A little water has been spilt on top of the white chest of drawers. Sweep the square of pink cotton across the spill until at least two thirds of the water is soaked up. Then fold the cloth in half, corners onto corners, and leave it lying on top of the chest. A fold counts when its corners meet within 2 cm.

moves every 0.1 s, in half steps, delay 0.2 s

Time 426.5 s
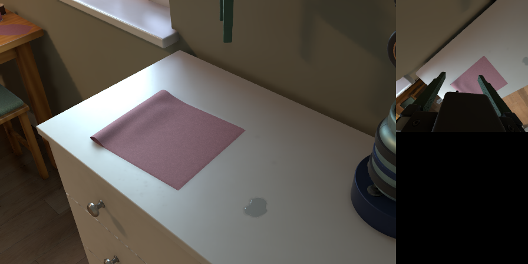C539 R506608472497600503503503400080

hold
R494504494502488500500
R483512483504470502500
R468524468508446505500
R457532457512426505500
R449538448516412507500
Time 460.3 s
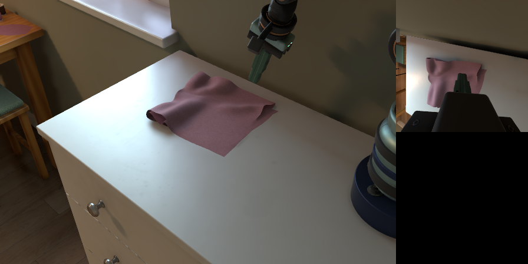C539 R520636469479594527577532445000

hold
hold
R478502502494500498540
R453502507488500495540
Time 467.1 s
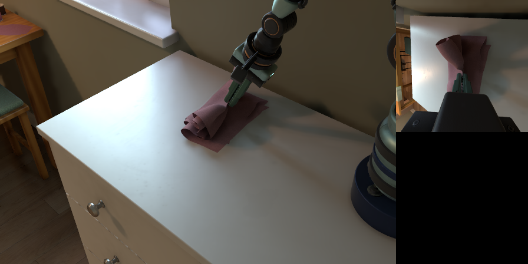C539 R509645456465588532570547446002

hold
hold
hold
hold
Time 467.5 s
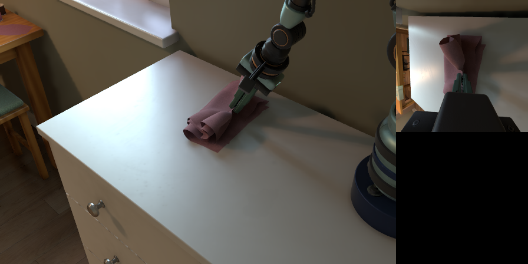C539 R510646456465588532570547447002

hold
hold
hold
R506502496496502498500
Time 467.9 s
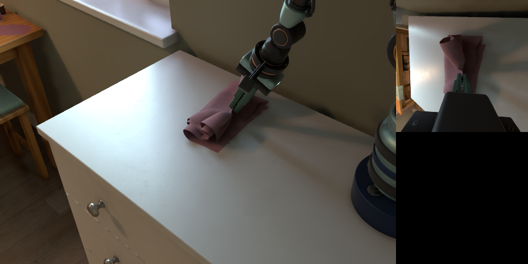C539 R510646456465588532570547447002

R513504493492506495500
R517504491492506495500
R517504491492506495500
R511502493
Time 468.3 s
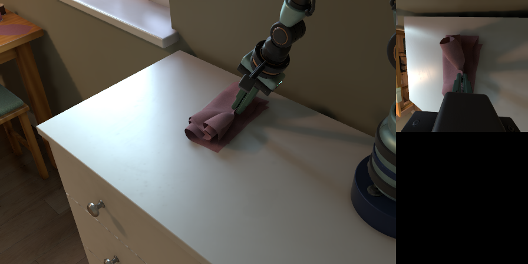C539 R513647454469590529569543442002

hold
hold
hold
hold
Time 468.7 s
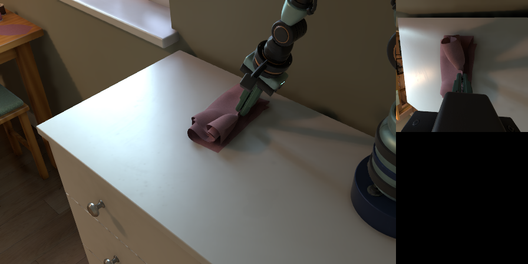C539 R513647454470591528569541441002

hold
hold
hold
hold
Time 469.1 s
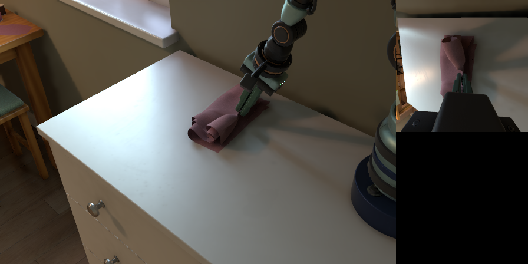C539 R513647454470591528569541441002

R500500500500500500528
hold
hold
hold
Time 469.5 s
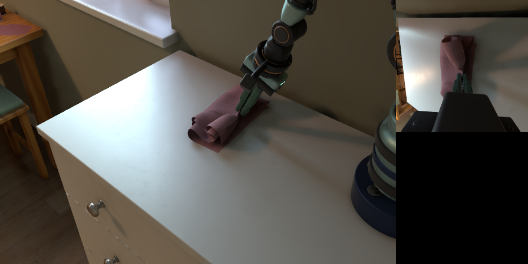C539 R513647454470591528569541441002

hold
hold
hold
hold
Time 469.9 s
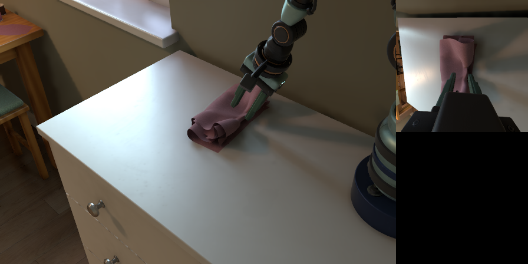C539 R513647454470591528569541441030

R502486498498500498500
R506468496496500496500
R508448499
R510440505500498498500
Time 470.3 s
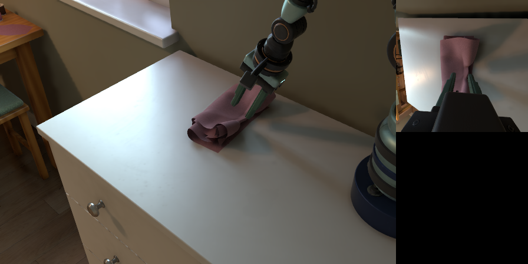C539 R514644453471592527570540440030

R507440521506496500500
R504448532510496503500
R504460532510498503500
R502472526508498503500
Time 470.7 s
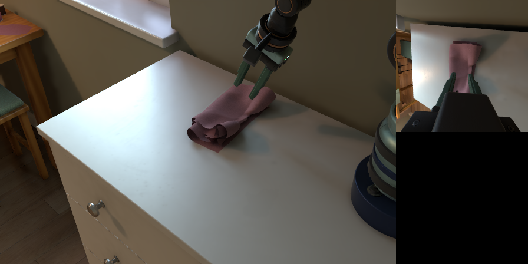C539 R515632457470591530571542443030

R503484516506498502500
R502494506
hold
hold
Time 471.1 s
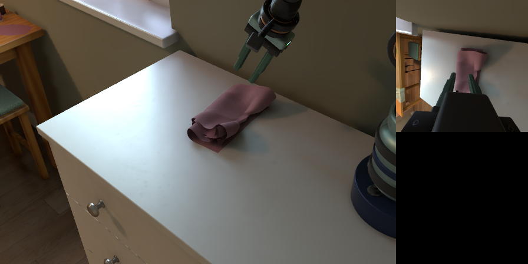C539 R516628460469589533571545446030

hold
hold
hold
hold
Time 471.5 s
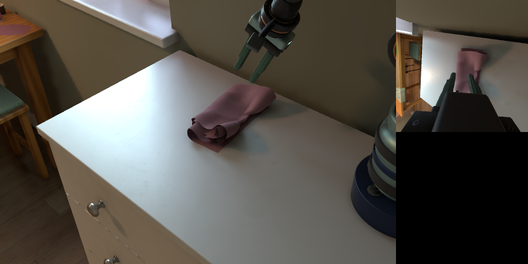C539 R516628460469589533571545446030

R514506507498508500470
R527514514496516500500
R539520521494522500500
R545522523492526501500
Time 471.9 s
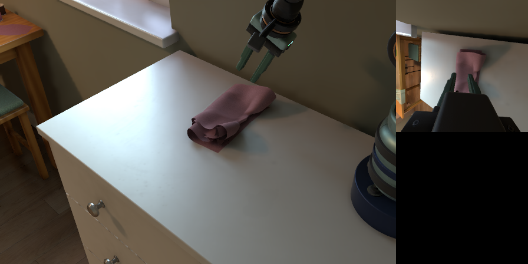C539 R518629461470589534568544441000

R548524525492530501500
R548526525492528501500
R539538521494522500500
R523548516498514500500
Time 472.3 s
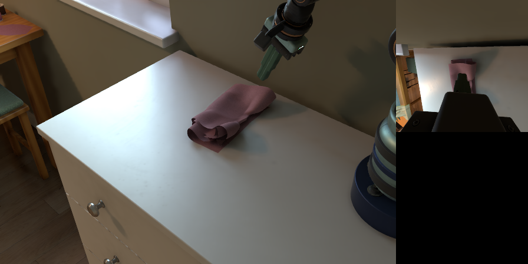C539 R528634466476591534554541427000

R507556511500506502500
R495556510504500502500
R487550507504496502500
R485542507504496502500
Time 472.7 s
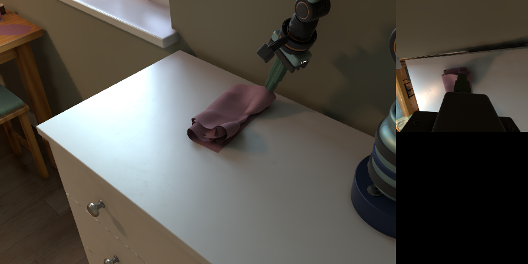C539 R530645468478591535549541423000

R488532505504498502500
R492522503
R496512502
hold
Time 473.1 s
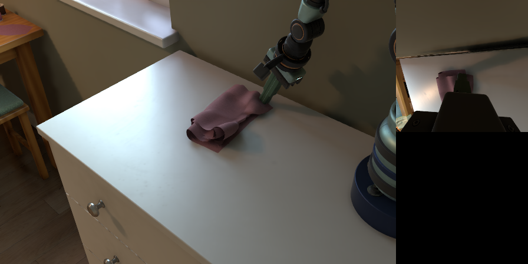C539 R527653470476590536550544425000

hold
hold
hold
hold
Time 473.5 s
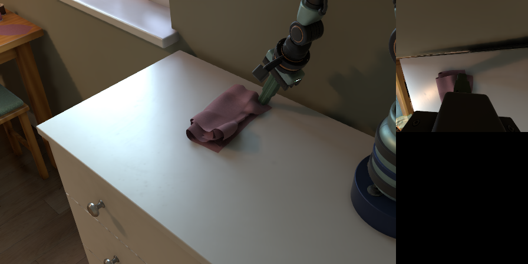C539 R527653470475590537550544425000

hold
hold
hold
hold
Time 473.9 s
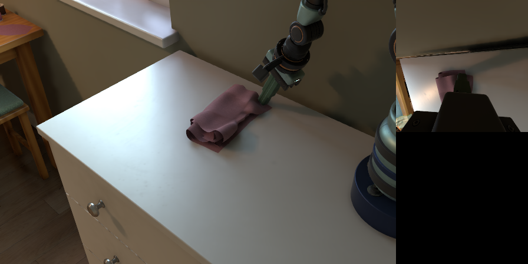C539 R527653470475590537550544425000

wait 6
R500486498
R500466498500496498500
R497448492502484494500
R491440483505470488500
R486452471509448481500
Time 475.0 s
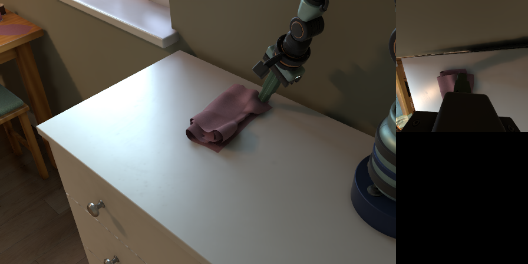C539 R527648469476590536552544427000

R481472461512430475500
R479486456512422473500
R479490456512420473500
R477492456512420475500
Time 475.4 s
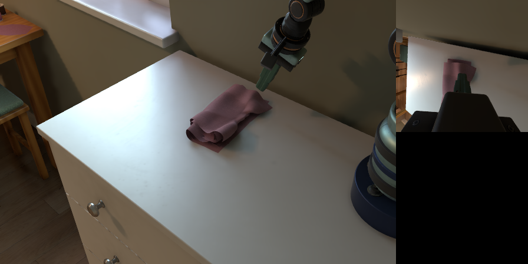C539 R524639463475591532582538457000

R477494456512420475500
R475496458514420477500
R473500460513418479500
R471504460513418479500
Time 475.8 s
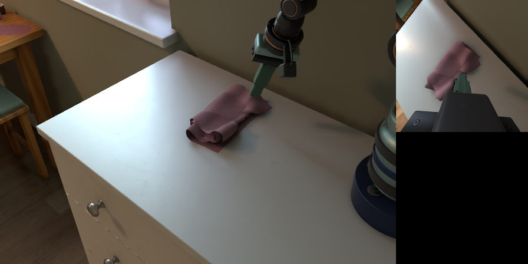C539 R520638454476594526597522514000

R471506462511420479500
R470508464511422481500
R472510466511428485500
R476508472509442489500
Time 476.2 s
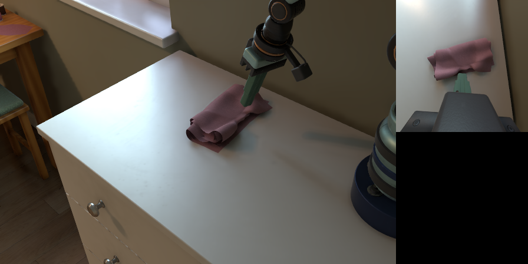C539 R514638447477595520574504567000

R483504481507458490500
R491502489502478496500
hold
R498500498500500500500
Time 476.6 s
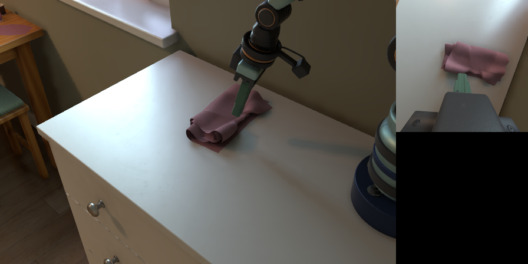C539 R510640442478596516543495590000

hold
R500500500500500500540
R500500500500500500540
R500500500500500500538
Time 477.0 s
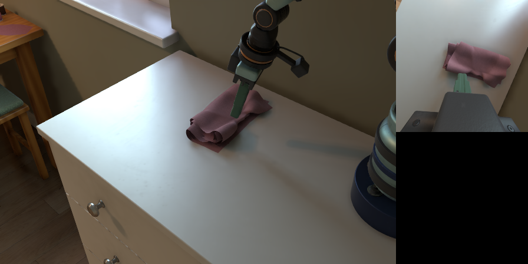C539 R509640442477596516542495590004

hold
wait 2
R489508491498510504500
R477518484496516506500
R475530486496514506500
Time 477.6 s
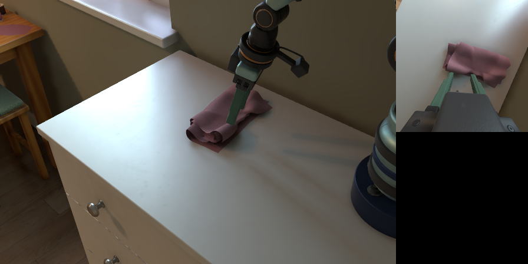C539 R509640442477596516543495590042

R478538493498510504500
R482542497
R484542499
R490534499500500500500
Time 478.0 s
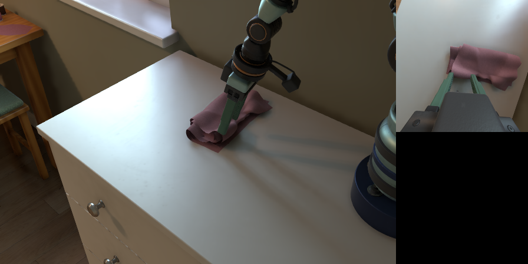C539 R504647440475596516551499586042

R494524502
R496512502
R498506500
hold
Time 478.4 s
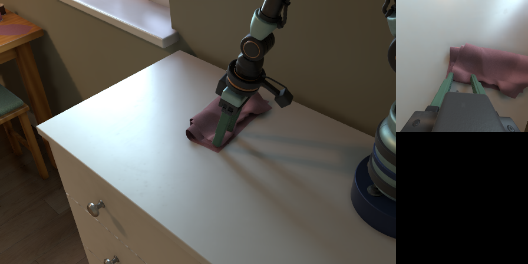C539 R502653440475596516551499586042

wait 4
R500506498502494498500
R500506496502488498500
R500506496502490498500
hold
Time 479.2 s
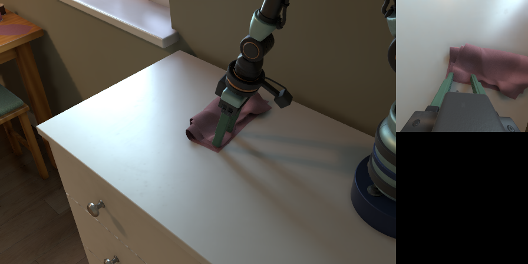C539 R503653440475596515549499587042

hold
R504504502502494498489
R506506506504490498500
hold
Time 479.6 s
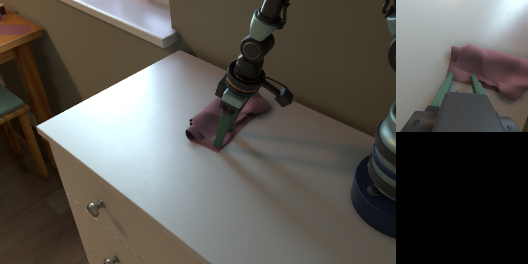C539 R503653440475596515546498589042

R504504500
hold
hold
hold
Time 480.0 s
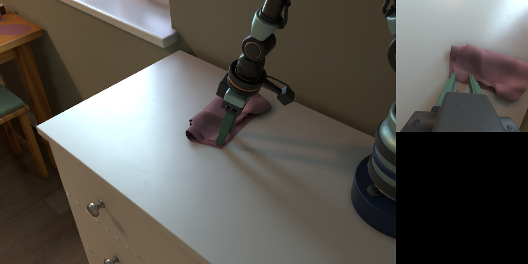C539 R503653441475595516542496590031

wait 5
R502496500
R504484500
R506472502500502500500
R510464507
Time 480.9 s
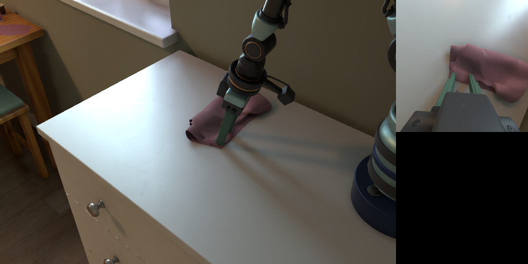C539 R503652441475596516542496590031

R511462511500504500500
R515466513500506500500
R515472513500508500500
R513478511
